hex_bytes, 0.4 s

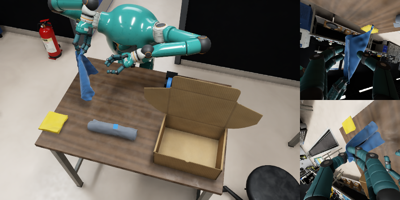R -340 811 900, -31 82 -48, 55 57 61, 0, tips 0 -5 145, 12 1 145, -12 5 149. L -220 961 935, -92 37 -14, 21 16 -96, 33, tips 0 26 146, 12 -24 146, -12 -25 146. Base. Camera 1184, 1 80 60, 100 -1 0

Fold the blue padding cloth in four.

7EE7DB81F8088868C8FFF80080080080080080080080080075C7CB8437DE80678BBC9800800800800800800800800800800800800
